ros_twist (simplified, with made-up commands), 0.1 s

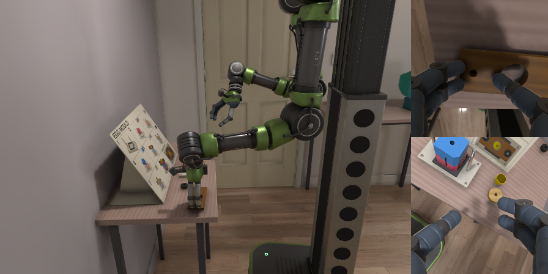R 394 -149 993, 56 15 -82, 64 -70 31, 42, tips 0 -30 145, 12 29 147, -12 29 147. L 423 254 828, 0 0 -100, 6 -100 0, 32, tips 0 24 144, 12 -25 146, -12 -25 146. Camera 243 1057 1362, 16 -92 -35, -99 -16 -4

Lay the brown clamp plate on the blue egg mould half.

right_twist: {linear: {x: 0.000, y: 0.000, z: 0.000}, angular: {x: 0.00, y: 0.00, z: 0.00}}
right_gripper: {position: 0.043}
right_thumb: {thumb_x: 0.000, thumb_y: 0.000, thumb_z: 0.000}
right_index: {index_x: 0.000, index_y: 0.000, index_z: 0.000}
right_middle: {middle_x: 0.000, middle_y: 0.000, middle_z: 0.000}
left_twist: {linear: {x: 0.012, y: -0.048, z: 0.165}, angular: {x: -0.06, y: -0.01, z: 0.05}}
left_gripper: {position: 0.017}
left_thumb: {thumb_x: 0.000, thumb_y: -0.011, thumb_z: -0.005}
left_index: {index_x: 0.000, index_y: 0.010, index_z: -0.002}
left_middle: {middle_x: 0.000, middle_y: 0.010, middle_z: -0.003}
